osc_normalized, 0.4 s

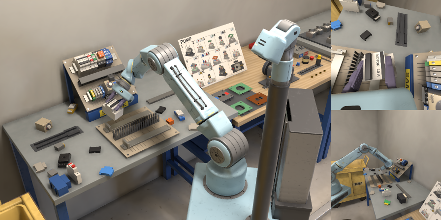R 597 -311 142, 54 61 -58, 84 -46 29, 44. Base. Camera 62 1122 1089, 16 -82 -55, -98 -17 -3

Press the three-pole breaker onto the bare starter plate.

[-0.031, -0.048, -0.172, 0.296, 0.197, -0.289, 0.03, 0.000, 0.000, 0.000]
